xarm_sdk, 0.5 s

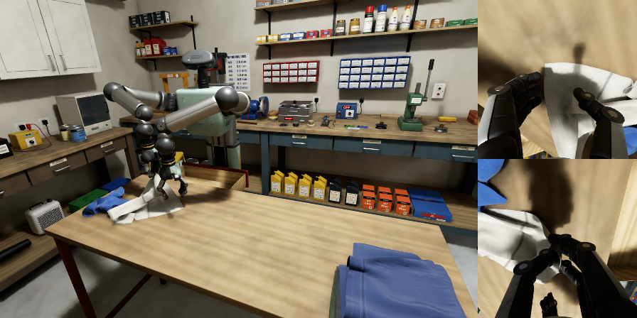R 484 -71 944, -1 0 -100, -100 -1 1, 0, tips 0 -5 145, 23 -5 144, 0 10 149, -23 -5 144. L 558 107 912, -1 -1 -100, 80 -60 0, 52, tips 0 36 145, 23 -34 146, 0 -34 146, -23 -34 147. Base. Camera 1318 817 1463, -83 -41 -37, -42 91 -5
right.set_servo_cartesian([483.6, -71.2, 943.7, 179.7, 0.0, -89.2])
right.set_gripper_position(0)
right.move_thumb(0.0, -5.1, 145.4)
right.move_index(23.0, -4.9, 144.1)
right.move_middle(0.0, 10.0, 148.9)
right.move_ring(-23.0, -4.7, 144.0)
left.set_servo_cartesian([558.3, 107.0, 912.5, 179.9, 0.7, 53.3])
left.set_gripper_position(349)
left.move_thumb(0.0, 35.6, 144.7)
left.move_index(23.0, -33.7, 146.3)
left.move_middle(0.0, -33.9, 146.5)
left.move_ring(-23.0, -33.9, 146.5)
base.move(0.0, 0.0, 0.0)

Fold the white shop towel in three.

right.set_servo_cartesian([483.7, -71.2, 943.6, 179.7, 0.1, -89.2])
right.move_thumb(0.0, 7.3, 139.8)
right.move_index(23.0, -5.2, 144.0)
right.move_middle(0.0, -3.1, 143.8)
right.move_ring(-23.0, -5.1, 143.8)
left.set_servo_cartesian([557.0, 105.1, 910.5, 179.8, 0.4, 55.0])
left.set_gripper_position(350)
left.move_thumb(0.0, 35.7, 144.6)
left.move_index(23.0, -34.0, 146.4)
left.move_middle(0.0, -34.5, 146.4)
left.move_ring(-23.0, -33.8, 146.3)
base.move(-0.1, 0.0, 0.0)
